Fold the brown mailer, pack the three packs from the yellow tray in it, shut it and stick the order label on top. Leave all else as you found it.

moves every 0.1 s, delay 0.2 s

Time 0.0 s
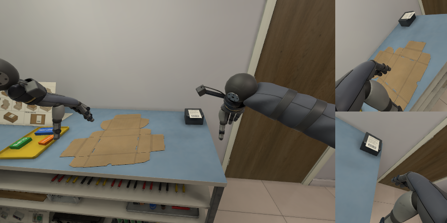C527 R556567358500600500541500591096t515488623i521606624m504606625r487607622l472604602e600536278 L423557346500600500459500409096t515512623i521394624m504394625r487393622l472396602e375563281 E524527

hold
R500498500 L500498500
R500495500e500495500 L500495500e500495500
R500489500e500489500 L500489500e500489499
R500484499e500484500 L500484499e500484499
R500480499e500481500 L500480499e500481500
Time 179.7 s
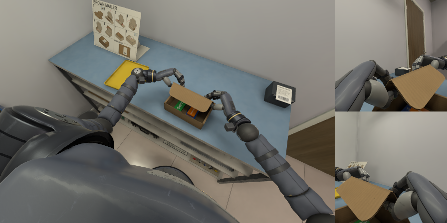C560 R549622346438555556515438577002t517533623i520552625m505550625r488547622l473549609e608608229 L519621365576555465435562456002t517466623i521448625m505450624r488453622l473451609e435617303 E526560

R512505490t500496500i500502500m501503500r500504500l500504500 Lt497464481i498524487m500514491r501507496
R514502489t500496499i500502499m501503499r500505500l499505500
R516501490t499489500i500516499m501513499r499520499l498518501
R518499490t498479500i500521498m500526498r500526499l498523501 Lt497464481m501515490
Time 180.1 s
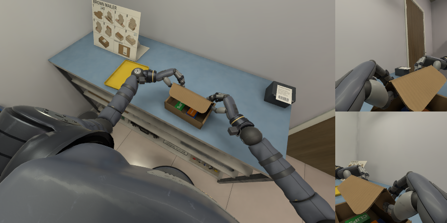C560 R552623342438555556515438577012t517529623i521558626m505555626r487551622l473552609e610606225 L520622365575555465434562456002t516466623i521448625m504450624r487453622l473451609e435617303 E526560

R521497490t498474501i499530498m499528499r501527500l499527501
R523494490498501499500t499481501i500522499m498523500r501523500l499523500
R522491491496504497500t499492501i500512501m499513501r500515500l501514499
R512486493493508495500t500500501m499506501l503506499 Lt496464481r502505498
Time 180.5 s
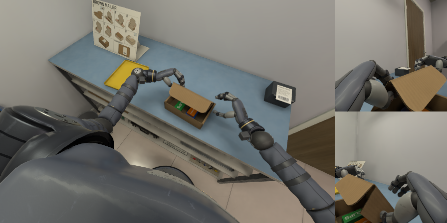C560 R561623337438556555515439578060t516507624i521582624m505581624r488578622l471578610e615601220 L520622365575555465434562457002t516466623i521448625m505450624r487454621l473451609e435617303 E526560

R502483496489510493500l502504499
R497481498488512492500i500499500e501499503
R496480499488512492500t500501500e500500510
R493480501488512492500e497504520
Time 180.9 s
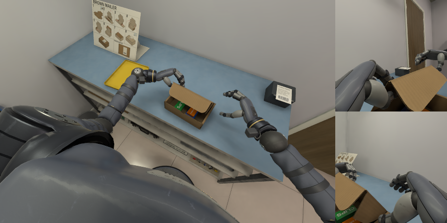C560 R566617335450567554520448583071t515504625i521590626m504589625r487590622l473589609e618598216 L519622365575555465434562456002t516467623i521448625m505450624r487454622l473451609e435617303 E526560

R488481504487512492500
R485481506487513492500
R483481507487512492500
R479486509488512492500 Lt495464481i498523487m500516489
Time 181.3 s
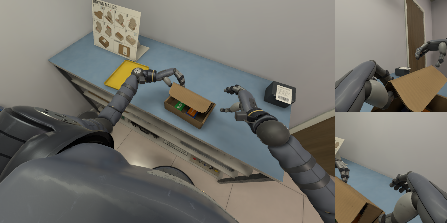C560 R562608335468581549530460587070t515505625i521589625m504589625r487590622l472591608e617599224 L519622365575555465434562457002t516467623i521448625m505450624r487454622l473451609e435617303 E526560

R473492510488512492500
R463503513489511492500e460505558
R454514516489510493500e453504554
R450519517490509494500
